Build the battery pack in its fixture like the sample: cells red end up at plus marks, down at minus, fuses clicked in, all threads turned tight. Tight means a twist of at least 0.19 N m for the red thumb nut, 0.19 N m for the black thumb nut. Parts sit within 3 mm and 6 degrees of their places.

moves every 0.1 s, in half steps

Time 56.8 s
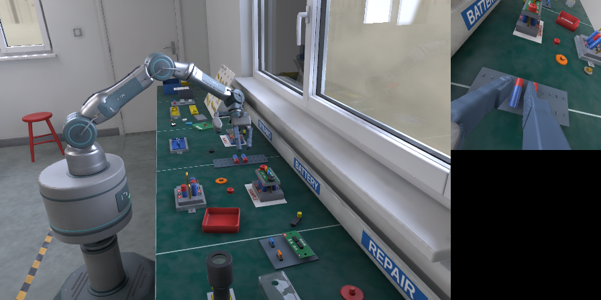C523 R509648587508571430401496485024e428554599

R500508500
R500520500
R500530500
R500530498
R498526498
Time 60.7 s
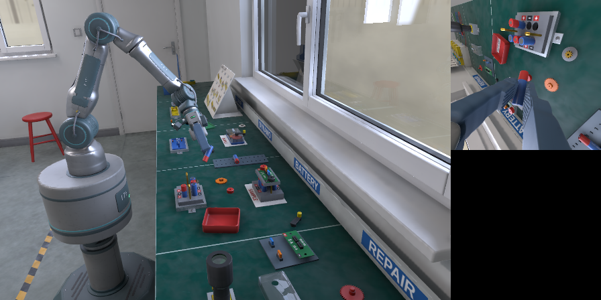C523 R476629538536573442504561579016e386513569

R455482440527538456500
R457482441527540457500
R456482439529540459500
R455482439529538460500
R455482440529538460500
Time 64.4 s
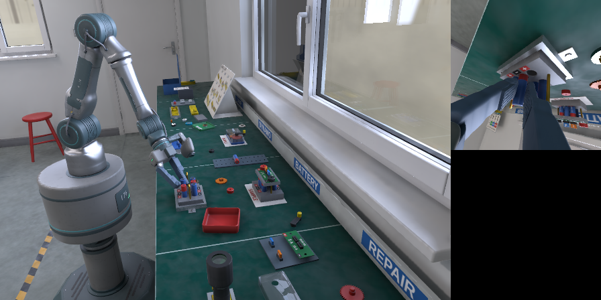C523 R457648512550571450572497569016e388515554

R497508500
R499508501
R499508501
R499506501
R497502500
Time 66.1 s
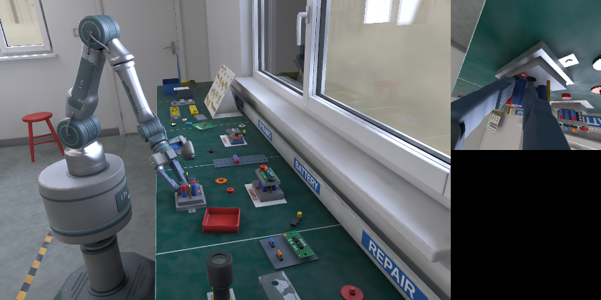C523 R457649512550571450572497569021e389515554

R499422504501500501500
R502410507504500501500
R511426521513502504500
R520460531522504506500
R527486539523504507500
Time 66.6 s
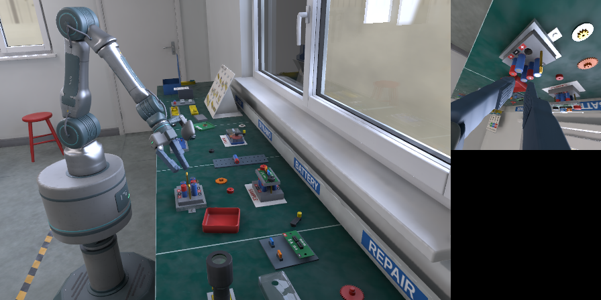C523 R459632516547576456574493567021e371509559

R526498538523502506500
R520500536524502506500
R519500532521504506500
R520502534521504505500
R521504536523504506500
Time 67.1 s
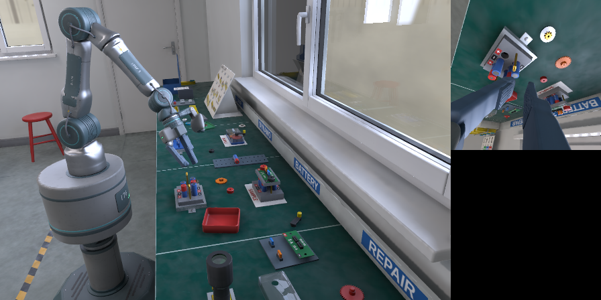C523 R466633525542586470576485563021e373509559

R525502541528504509500
R529504550533506512500
R541506566541508514500
R550506584550510518503
R559504594556510523500
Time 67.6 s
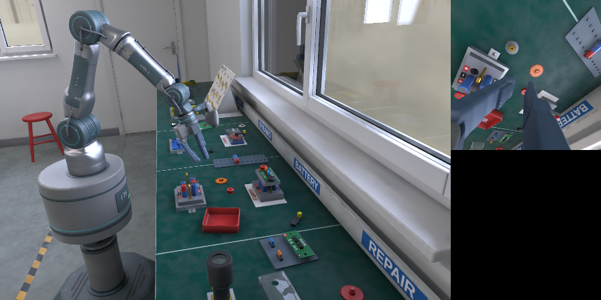C523 R475634540529596497583476550021e383513557

R562502600559512525500
R561502599560512527500
R560500600559512529500
R561500598558512531500
R560500598557512533500
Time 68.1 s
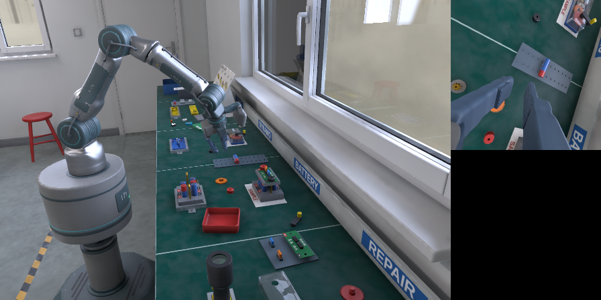C523 R492635566507590544594479528024e408526553

R558500596557510536500
R557504591553510536500
R543530569539508527500
R525556544526504518500
R510560521514502509500
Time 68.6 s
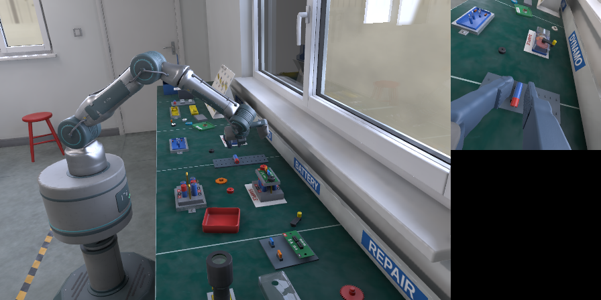C523 R505641585490566574599497516024e430549551

R501548506505502503500
R498526502
hold
hold
hold
R496508499
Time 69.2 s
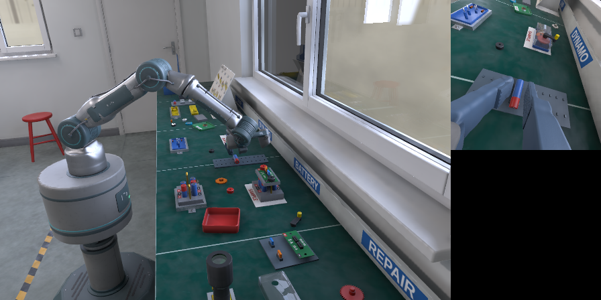C523 R506648586490564576599498515024e433554550

R496520499
R498530500
R500532502
R498528502
R496520501
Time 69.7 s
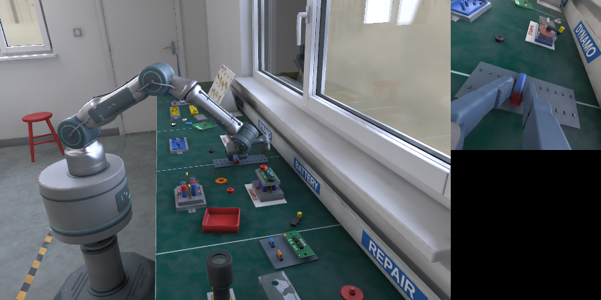C523 R506655586490564576599498515024e435558550

R496510501
R496502501
R496498499
R496498499
R498498500500500500484
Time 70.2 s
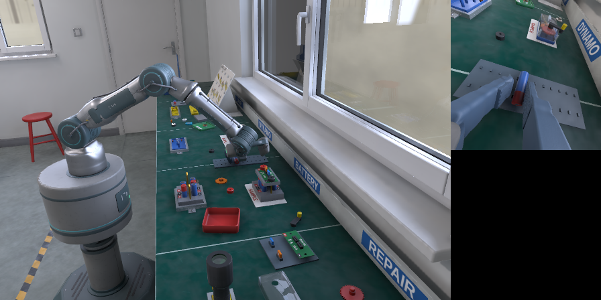C523 R505657586490564576599498515024e435558550

hold
hold
hold
hold
hold
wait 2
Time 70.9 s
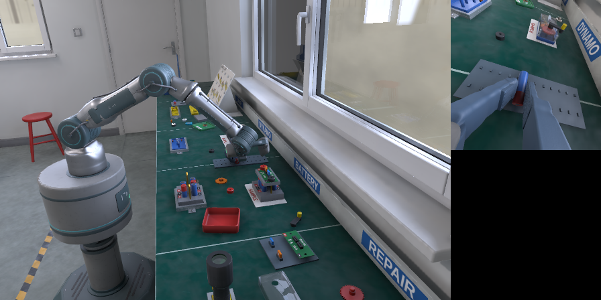C523 R505657586490564576599498515016e435558550

R498476502
R496452499
R488422490493498493500
R477410473484496487500
R456426446470494475500
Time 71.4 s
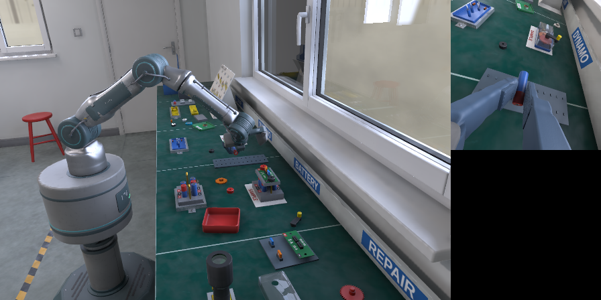C523 R503643584492569572598494517016e428547550

R440458424457490465500
R432474411450488463500
R433476408445486464500
R433476409445484465500
R433476409443484466500
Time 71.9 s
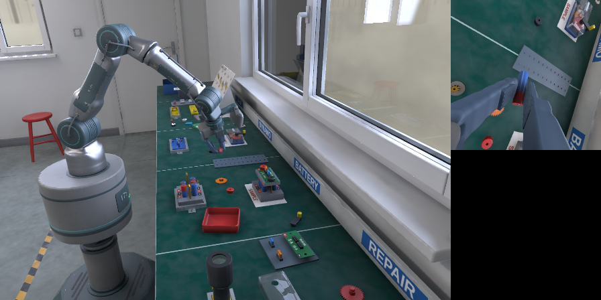C523 R488636564511590542591474532016e401522553

R432476407442484469500
R433474408441484471500
R433472407440484475500
R434472411442486476500
R443474422448488481500
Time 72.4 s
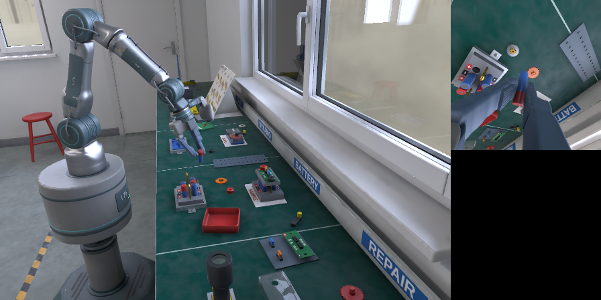C523 R471630539534594498576474559016e373509559

R452476435455490484500
R464480448464492488500
R469484458469494491500
R472486464474496494500
R475488468477496493500
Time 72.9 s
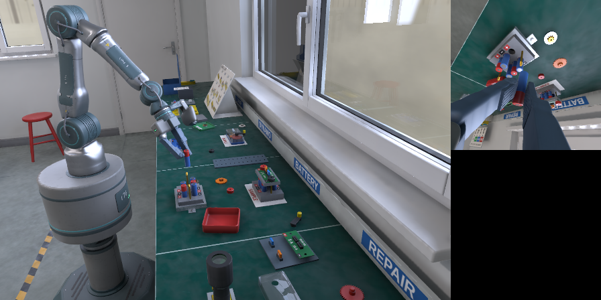C523 R460625524547582469568489573016e361507562

R477496471480496495500
R481506477483498495500
R486524480486498497500
R489540486489498497500
R495556491
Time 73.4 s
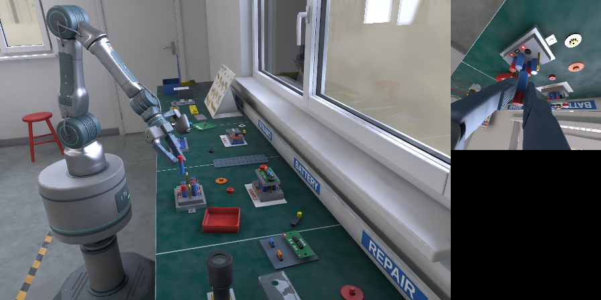C523 R455629518551576459565497576016e363507561

R499566499
R499562501
R500544503
R497522503
hold
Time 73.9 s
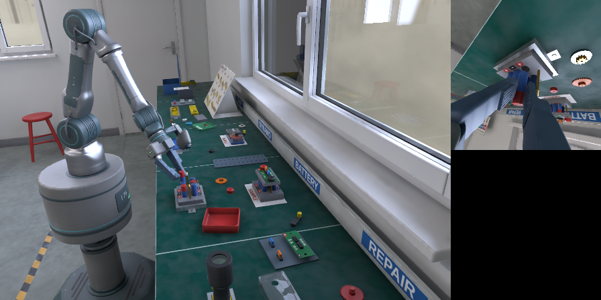C523 R455643518551575458565497576016e377511557

hold
hold
R500498500
R500502500
R499506499
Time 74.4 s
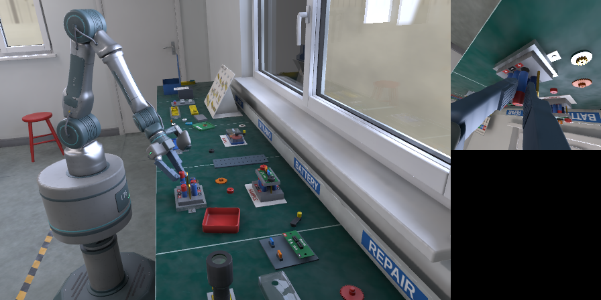C523 R455643518551575459565497576016e378511557

R497506500501500501500
R499506501
R499504501
R499506501
R497504500
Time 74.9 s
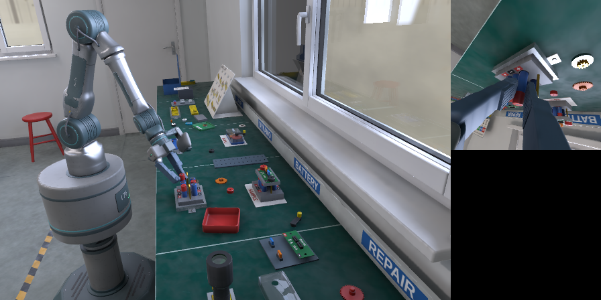C523 R455645518551576459565497576016e380512556

R497504500
R499506501
R499508501
R499508501
R497508500
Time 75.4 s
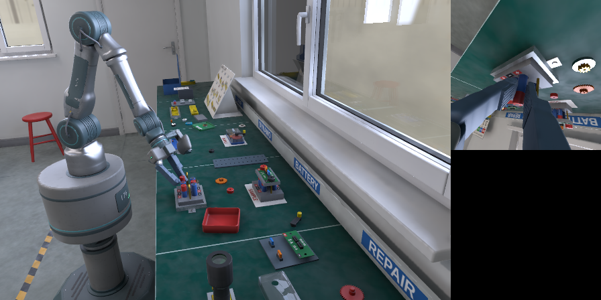C523 R455648518551576459565497576016e383513555

R499508501
R499508501
R499508501
R497506500
hold
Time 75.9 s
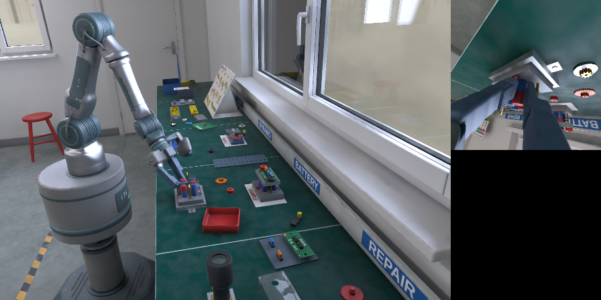C523 R455650517551576459565497576016e386514554

R499500501
hold
hold
R499498501
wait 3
R497498500500500500510
R497498500500500500505
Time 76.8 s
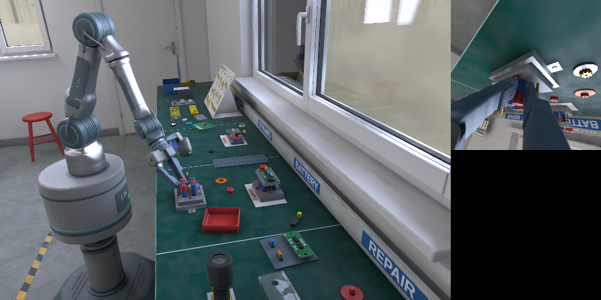C523 R455650518551576459565497576016e386514554

hold
R499498501
hold
hold
hold
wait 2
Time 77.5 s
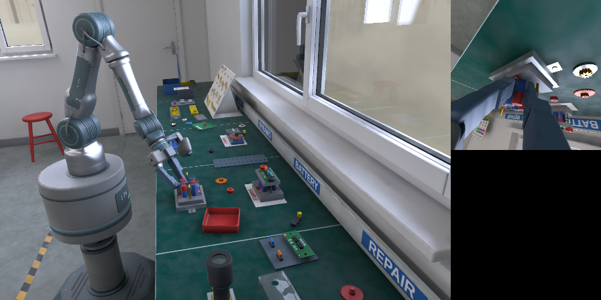C523 R455650518551576459565497576022e386514554

R499478501
R499456501
R498430504
R498418507499498501500
R498426521497494506500
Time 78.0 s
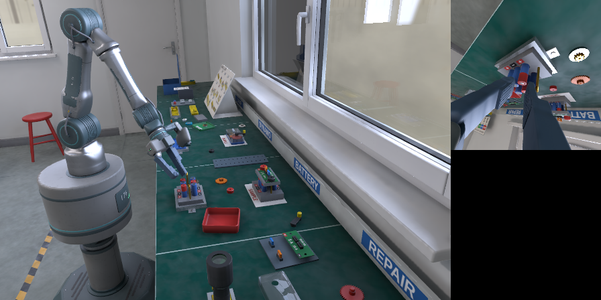C523 R455640518551576459565497576022e372509558

R498446540495488510503
R499472567493480517500
R496490592492472522506
R494498611489466527500
R494498623489462529504
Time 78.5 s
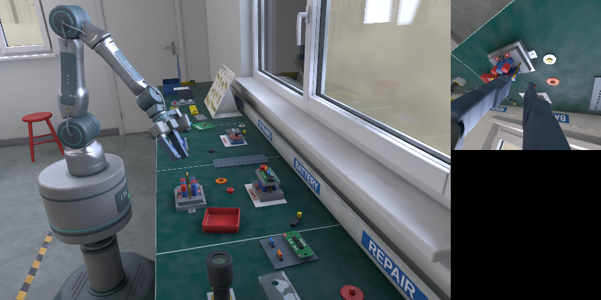C523 R455631537546581463548512587028e362507564

R493500630490460531500
R492500632491458530503
R492500631492456529500
R492500630494456529503
R495498630493456528500
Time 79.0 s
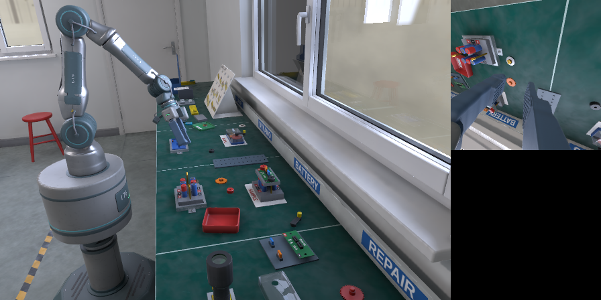C523 R453630571537588470508529595038e364507570

R493498632495454528504
R493498630497454528500
R494498629497454526503
R493498629499454525500
R493498630500452523503
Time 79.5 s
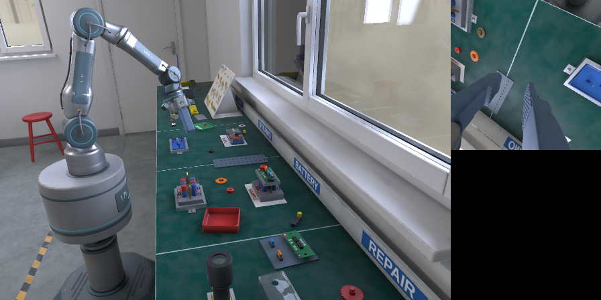C523 R452630606525594479462530588045e372510580

R494498628500452522500
R494498629501452522503
R494498629502452521500
R495496627504450520504
R496496627506450520500
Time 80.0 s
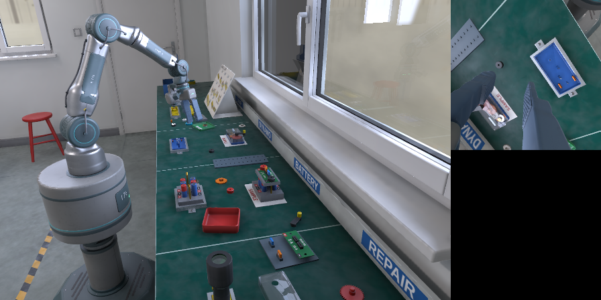C523 R450629640514598488424518562055e380516594

R496496627507452518503
R494498627507452517500
R493496627509450516503
R495496627510450513500
R496496626511452513504
